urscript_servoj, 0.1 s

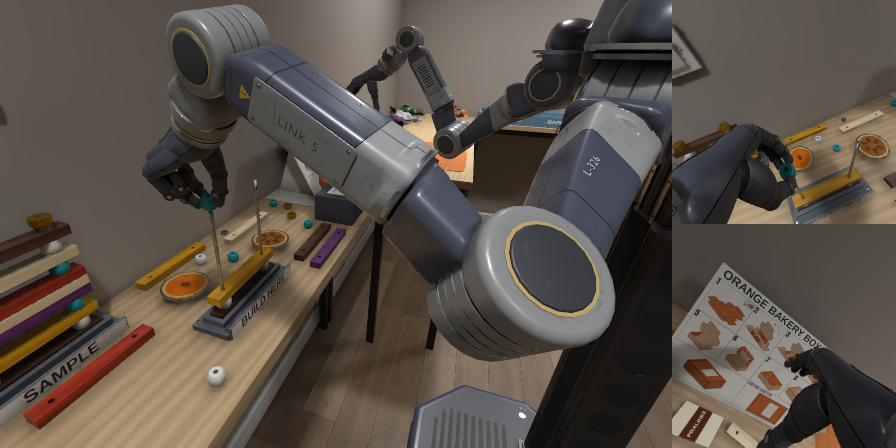R joints 38 60 -16 88 27 -102 -4, 569 -386 254, 9 -4 -99, 99 -7 10, 96, tips 15 -12 123, 21 106 124, 4 106 125, -13 107 122, -28 104 102. L joints 60 73 -57 79 76 -77 16, 581 328 224, 0 -35 -94, -100 0 0, 15, tips 15 -33 123, 24 -63 125, 5 -63 125, -10 -42 56, -22 -42 51. Torso joints 603. Base. Camera 258 695 412, 30 -84 -44, -94 -34 2
servoj([0.6652, 1.0428, -0.2866, 1.5418, 0.4677, -1.7759, -0.0753]) # right
rq_move(0) # right
set_thumb([0.015, -0.012, 0.123]) # right
set_index([0.021, 0.106, 0.124]) # right
set_middle([0.004, 0.106, 0.125]) # right
set_ring([-0.013, 0.107, 0.122]) # right
set_little([-0.028, 0.104, 0.102]) # right
servoj([1.0554, 1.2800, -0.9900, 1.3827, 1.3326, -1.3473, 0.2782]) # left
rq_move(215) # left
set_thumb([0.015, -0.033, 0.123]) # left
set_index([0.024, -0.063, 0.125]) # left
set_middle([0.005, -0.063, 0.125]) # left
set_ring([-0.010, -0.042, 0.056]) # left
set_little([-0.022, -0.042, 0.051]) # left
set_torso([0.603])
set_base([0.000, 0.000, 0.0000])

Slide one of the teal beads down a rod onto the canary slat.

servoj([1.0579, 1.2621, -0.9966, 1.3849, 1.3219, -1.3367, 0.2707]) # left
rq_move(254) # left
set_thumb([0.017, -0.052, 0.116]) # left
set_index([0.022, -0.053, 0.122]) # left
set_middle([0.005, -0.054, 0.121]) # left
set_ring([-0.011, -0.042, 0.056]) # left
set_base([0.000, 0.000, -0.0002])
